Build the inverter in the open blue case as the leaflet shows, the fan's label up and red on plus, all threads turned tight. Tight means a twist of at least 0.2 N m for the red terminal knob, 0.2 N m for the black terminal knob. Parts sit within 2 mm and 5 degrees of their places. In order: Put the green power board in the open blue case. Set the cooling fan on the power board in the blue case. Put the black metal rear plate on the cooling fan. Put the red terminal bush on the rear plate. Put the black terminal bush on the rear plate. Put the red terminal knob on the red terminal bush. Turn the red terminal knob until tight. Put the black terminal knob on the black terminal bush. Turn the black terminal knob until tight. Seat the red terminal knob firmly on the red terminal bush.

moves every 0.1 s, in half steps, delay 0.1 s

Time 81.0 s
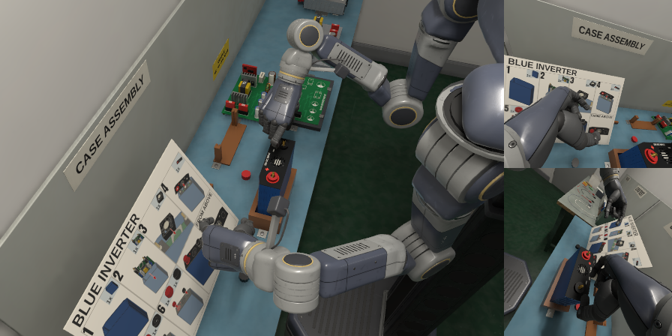C551 R520683422500600500455500411023t516520607i517574608m506544574r490540566l478539559e593672439 L489672357503565576600500496032t515486624i515421626m506456574r490460566l478461560e579672343

Rt499475516i503527514m499533546
Rt499473509i505520507m501554538
Rt500482502i506509501m502549519
Rt499493499i505505499m502529503
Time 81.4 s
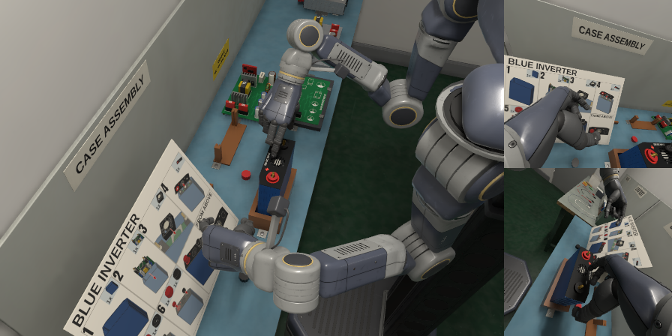C551 R520683422500600500455500411085t516493624i520602625m505585624r490540566l478539559e593672439 L489672357503565576600500496032t515486624i515421626m506456574r490460566l478461560e579672343

Rt499497499m500514500
Rm500506500
hold
hold
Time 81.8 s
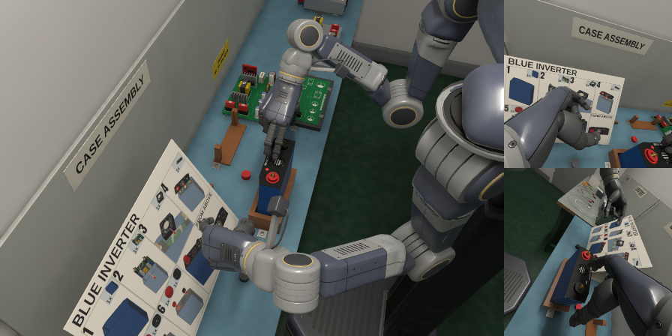C551 R520683422500600500455500411096t516488623i524606624m506606625r490540566l478539559e593672439 L489672357503565576600500496032t515486624i515421626m506456574r490460566l478461560e579672343

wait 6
R490476505t499513502i500488502m500492500
R474460511t499517502i500484502m500488500
R452488521t500515501i500486501m500488500
R438532528t500510500i500490500m500488500
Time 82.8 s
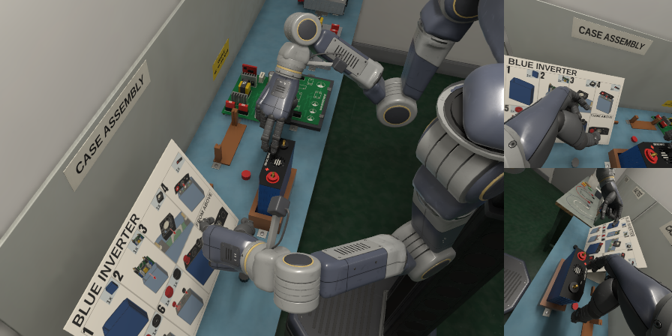C551 R516678423499600500455500411079t515501625i524593626m506597625r490540566l478539559e584671440 L489672357503565576600500496032t515486624i515421626m506456574r490460566l478461560e579672343

R441568528t500510500i500491500m500488500
R450588523t500513500i500490500m500488500
R463598518t500512500i500490500m500488500
R474602514t500499500i500498500m500496500
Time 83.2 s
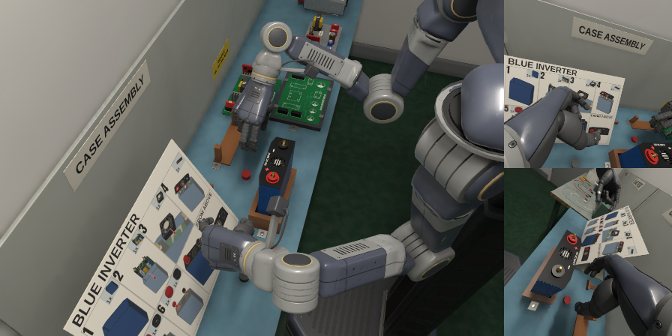C551 R503694429500600500455500411052t515514625i524581626m506583625r490540566l478539559e581670441 L489672357503565576600500496032t515486624i515421626m506456574r490460566l478461560e579672343

R484600509t500503499i500498499m500497499r500500499l501500499
R492592506t500501500i500495500m500496500r500500501l501500500
R499570501t500504500m500495500
R500546500500502500500t500499500i500499500m500499500r500500501
